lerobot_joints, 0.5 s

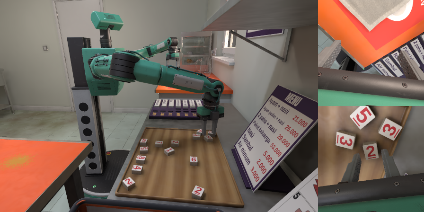R joints 102 63 -118 81 98 -74 -88, 617 -520 51, 0 0 -100, 97 24 0, 40. L joints 102 52 -84 111 -77 102 -84, 520 241 254, 0 0 -100, 56 -83 0, 110. Torso joints 566. Base. Camera 376 -1247 424, 2 95 -32, 100 -2 -2
{"right_j1.pos": 102.5, "right_j2.pos": 63.1, "right_j3.pos": -118.1, "right_j4.pos": 81.5, "right_j5.pos": 98.5, "right_j6.pos": -74.0, "right_j7.pos": -88.3, "right_grip.pos": 36, "left_j1.pos": 102.3, "left_j2.pos": 51.6, "left_j3.pos": -83.8, "left_j4.pos": 111.4, "left_j5.pos": -76.7, "left_j6.pos": 101.5, "left_j7.pos": -84.3, "left_grip.pos": 100, "t1.pos": 565.8, "forward.pos": 0.0, "left.pos": 0.0, "turn_left.pos": 0.0}

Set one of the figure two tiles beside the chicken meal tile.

{"right_j1.pos": 100.0, "right_j2.pos": 62.7, "right_j3.pos": -118.0, "right_j4.pos": 81.1, "right_j5.pos": 97.6, "right_j6.pos": -71.5, "right_j7.pos": -88.0, "right_grip.pos": 36, "left_j1.pos": 102.3, "left_j2.pos": 51.6, "left_j3.pos": -83.8, "left_j4.pos": 111.4, "left_j5.pos": -76.6, "left_j6.pos": 101.5, "left_j7.pos": -84.3, "left_grip.pos": 100, "t1.pos": 565.9, "forward.pos": 0.0, "left.pos": 0.0, "turn_left.pos": 0.0}
